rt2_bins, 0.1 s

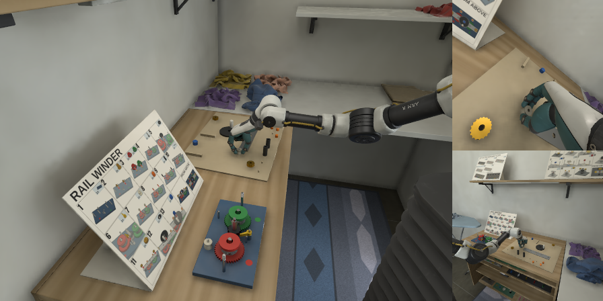R 507 -587 28, -1 0 -100, 92 -38 0, 13, tips 16 35 124, 24 61 125, 6 64 125, -10 40 63, -21 39 57. Base. Camera 644 361 642, -7 -84 -54, -100 8 0

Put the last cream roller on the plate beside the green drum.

0 128 127 142 128 128 128 255 128 128 128 128 128 128 128 128 128 128 128 128 128 128 128 128 128 128
